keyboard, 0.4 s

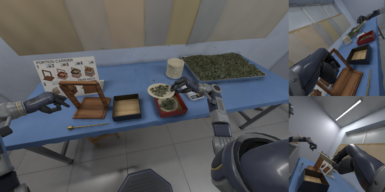R 164 399 422, -91 42 0, -42 -90 11, 0, tips 16 37 124, 24 50 126, 6 48 124, -10 43 56, -22 42 51. L -388 409 312, 36 85 39, -58 53 -62, 0, tips 21 -44 80, 17 -48 125, 6 -43 74, -10 -40 66, -22 -39 60. Base. Head -12 47. Camera 1383, 0 73 68, 100 0 0

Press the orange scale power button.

R> d2 f1 w1 L> d1 w1
